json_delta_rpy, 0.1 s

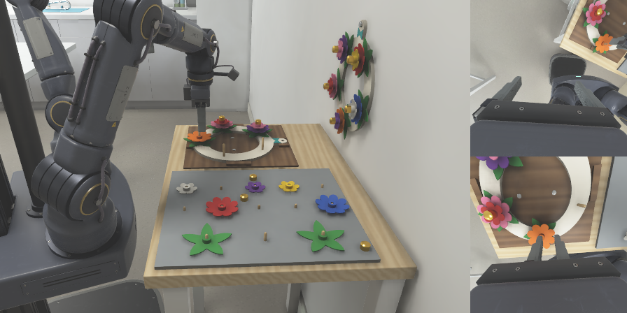R 393 37 73, 0 0 -100, -31 -95 0, 23. L 299 279 251, 0 0 -100, 0 -100 0, 110. Base. Camera 127 -875 473, 33 82 -47, 93 -37 1

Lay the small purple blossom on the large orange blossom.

{"right": {"position": {"x": 4.2, "y": -23.3, "z": 0.7}}}
